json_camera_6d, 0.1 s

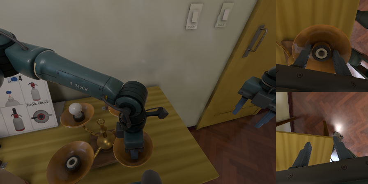R 353 80 397, 0 77 64, 57 52 -63, 54. L -14 176 401, 0 78 63, 8 63 -77, 52. Base. Camera 529, 0 -77 -63
{"right": {"position": [0.353, 0.080, 0.397], "rotation": [0.818, -0.370, 0.439, 0.575, 0.524, -0.628], "gripper": 0.054}, "left": {"position": [-0.014, 0.176, 0.401], "rotation": [0.997, -0.049, 0.065, 0.081, 0.629, -0.773], "gripper": 0.052}, "base": [0.000, 0.000, 0.000]}

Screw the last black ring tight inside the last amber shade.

{"right": {"position": [0.353, 0.080, 0.397], "rotation": [0.818, -0.370, 0.439, 0.575, 0.524, -0.628], "gripper": 0.054}, "left": {"position": [-0.014, 0.176, 0.401], "rotation": [0.919, -0.247, 0.307, 0.393, 0.580, -0.713], "gripper": 0.052}, "base": [0.000, 0.000, 0.000]}
